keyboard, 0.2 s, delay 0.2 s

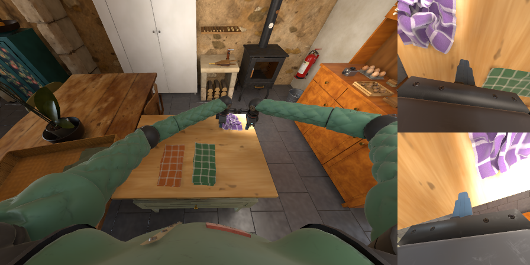R 345 740 651, 0 100 0, 14 0 99, 0. L 159 743 676, 0 100 -1, -12 -1 -99, 0. Base. Head 0 50. Camera 1609, 0 77 64, 100 0 0

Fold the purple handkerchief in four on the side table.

R> d1 f1 w11 q2 L> d1 f1 w3 q2
